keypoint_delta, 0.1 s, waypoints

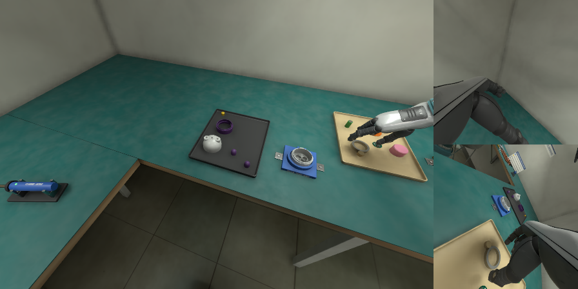R 433 366 342, 2 96 29, -99 -3 15, 43, tips 15 7 125, 15 86 125, 6 44 74. L -112 -25 328, 52 56 64, 76 4 -65, 96, tips 15 12 123, 21 -106 124, 4 -106 125. Base. Camera 406, 0 75 66, 100 0 0

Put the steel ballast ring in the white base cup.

R500507500505501500496501502t500500500i499501500m500500500 L500500500 B500500500
